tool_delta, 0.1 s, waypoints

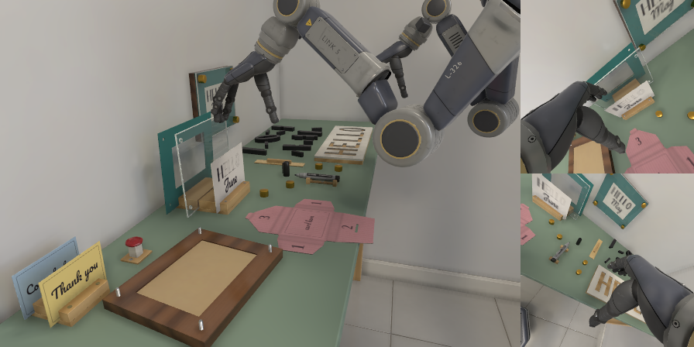R 328 160 1021, 0 100 -1, -93 0 37, 96, tips 15 -12 123, 21 106 124, 4 106 125, -13 107 122, -28 104 102. L -32 160 776, 0 100 0, 93 0 -37, 96, tips 15 12 123, 21 -106 124, 4 -106 125, -13 -107 122, -28 -104 102. Base. Camera 1201, -1 35 94, 100 4 0

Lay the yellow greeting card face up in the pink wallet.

R520524510500499500500 L500500500500500500500 B500500500
